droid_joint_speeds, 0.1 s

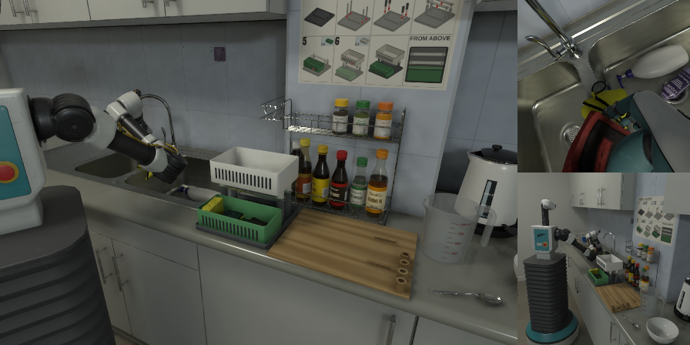R joints 17 48 122 37 -101 137, 497 -406 979, 65 39 -65, -9 -82 -57, 96, tips 15 -22 118, 21 97 127, 4 105 125, -13 99 121, -28 96 106. Torso joints 309. Base. Camera -910 -167 1376, 79 -48 -38, -52 -85 -1

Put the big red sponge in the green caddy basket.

[-0.30, -0.10, 0.34, -0.26, 0.44, 0.33, 0.00, 0.000, 0.000, 0.000, 0.000, 0.000, 0.000, 0.000, 0.000, 0.000, 0.000, 0.000, 0.000, 0.000, 0.000, 0.000, 0.000, 0.000, 0.000, 0.00]
